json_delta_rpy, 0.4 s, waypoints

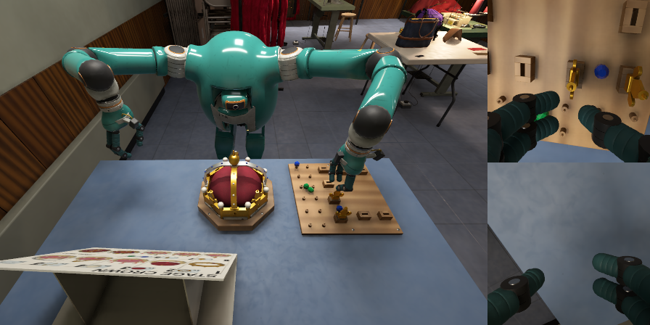R 495 -270 972, -1 0 -100, 94 -34 -1, 40, tips 0 -29 145, 12 28 146, -12 28 146. L 525 380 913, -11 -1 -99, 98 14 -11, 15, tips 0 17 145, 12 -16 147, -12 -16 147. Base. Camera 988 157 1421, -71 -10 -70, -12 99 -2

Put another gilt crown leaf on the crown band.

{"right": {"position": {"x": -0.2, "y": 0.0, "z": -0.1}, "thumb": {"thumb_x": 0.0, "thumb_y": -0.1, "thumb_z": 0.0}, "index": {"index_x": 0.0, "index_y": 0.1, "index_z": -0.1}, "middle": {"middle_x": 0.0, "middle_y": 0.1, "middle_z": -0.1}}, "left": {"position": {"x": -3.7, "y": 11.9, "z": -10.2}, "rotation": {"roll": 0.2, "pitch": 0.4, "yaw": -2.5}, "thumb": {"thumb_x": 0.0, "thumb_y": -1.4, "thumb_z": 0.0}, "index": {"index_x": 0.0, "index_y": 0.7, "index_z": -0.1}, "middle": {"middle_x": 0.0, "middle_y": -0.1, "middle_z": 0.0}}, "base": {"forward": 0.0, "left": -0.5, "turn_left": 0.0}}
